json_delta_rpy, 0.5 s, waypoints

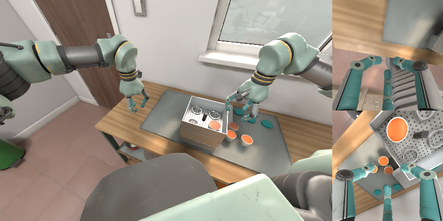R 325 -420 946, -1 0 -100, 96 -27 -1, 67, tips 0 -42 146, 35 21 146, -36 21 147. L 497 2 933, 0 0 -100, 2 -100 -1, 31, tips 0 23 146, 21 -12 147, -20 -12 146. Base. Camera 102 -26 1298, 66 -19 -73, -28 -96 0

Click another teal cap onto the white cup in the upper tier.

{"right": {"position": {"x": 0.2, "y": -160.4, "z": -71.8}, "rotation": {"roll": -0.4, "pitch": -0.3, "yaw": -35.6}, "grip": 0.48, "thumb": {"thumb_x": 0.0, "thumb_y": -0.6, "thumb_z": 0.0}, "index": {"index_x": 0.2, "index_y": 0.2, "index_z": 0.0}, "middle": {"middle_x": -0.3, "middle_y": 0.2, "middle_z": 0.1}}, "left": {"position": {"x": 0.1, "y": 0.4, "z": -0.1}, "grip": 0.22, "thumb": {"thumb_x": 0.0, "thumb_y": -0.4, "thumb_z": -0.4}, "index": {"index_x": -0.1, "index_y": -0.6, "index_z": -0.8}, "middle": {"middle_x": -0.3, "middle_y": 0.1, "middle_z": -0.3}}, "base": {"forward": 0.0, "left": 0.1, "turn_left": 0.0}}
